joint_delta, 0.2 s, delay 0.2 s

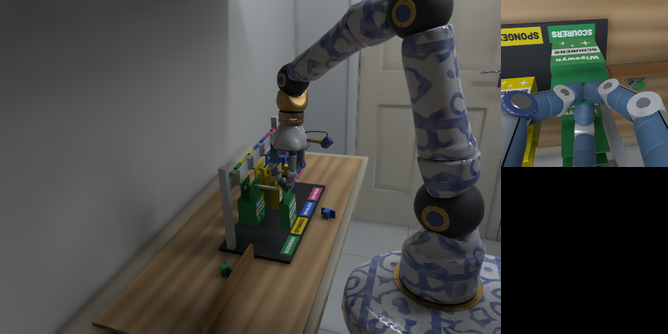R joints 23 9 -5 115 10 58 -93, 407 -146 211, 5 12 -99, 51 85 13, 1, tips 0 -8 146, 7 3 146, -9 5 147. Torso joints 582. Base. Camera 124 694 673, 37 -83 -42, -92 -38 -7

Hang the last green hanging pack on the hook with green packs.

R493528508465516491505499t500507496i490497495m513492492 B500500500
